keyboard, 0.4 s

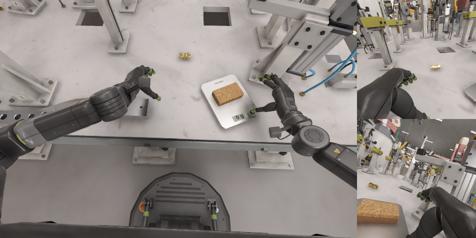R 291 505 316, -31 73 61, 9 -61 79, 96, tips 15 -13 123, 21 106 124, 4 106 125, -13 107 122, -28 104 102. L -92 483 344, 50 83 27, 26 15 -95, 90, tips 15 6 124, 21 -99 126, 4 -99 125, -13 -100 122, -27 -96 106. Camera 586, -1 92 40, 100 1 0

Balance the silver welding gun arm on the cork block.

R> a21 r27 s6 thumb 0 2 1 index 0 -1 0 middle 0 -1 0 ring 0 -1 0 little 0 -1 0 L> a41 f3 e1 j1 x1
